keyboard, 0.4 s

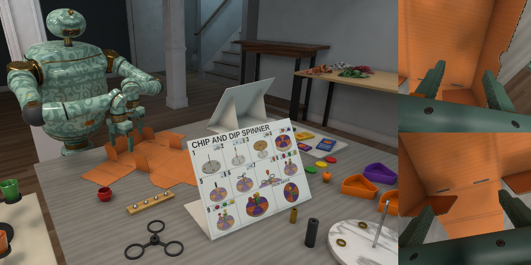R -339 524 1095, -2 100 2, 84 3 -54, 98. L -313 513 1248, 0 100 -1, -84 1 54, 57. Base. Camera 617, 0 39 92, 100 1 0

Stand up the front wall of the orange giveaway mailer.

R> z2 L> a27 f49 w23 x31
